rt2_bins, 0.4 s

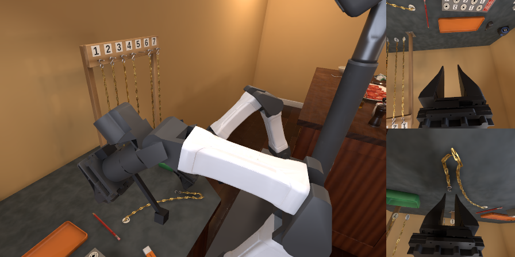R 370 -7 833, 50 14 -86, -27 96 0, 22. L 370 360 1111, 76 14 -63, -15 99 4, 32. Camera 30 572 1497, 42 -76 -50, -86 -50 4

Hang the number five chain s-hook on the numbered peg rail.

0 159 131 123 130 124 104 171 128 128 128 128 128 128 147
